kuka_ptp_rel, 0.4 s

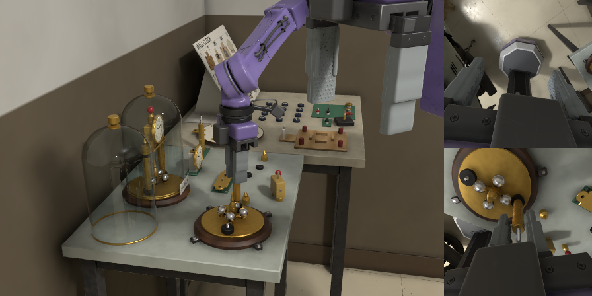R joints 130 85 28 120 -75 -82 59, 392 -381 105, 1 0 -100, -1 -100 0, 24. L joints 142 19 46 81 -7 -100 69, 531 125 414, 0 0 -100, 0 -100 0, 94. Torso joints 814. Base. Camera 836 473 551, -40 -84 -37, -90 44 -2

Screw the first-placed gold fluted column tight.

R: PTP_REL {A1 -0.11, A2 0.23, A3 0.16, A4 -0.10, A5 0.11, A6 0.13, A7 -45.99}
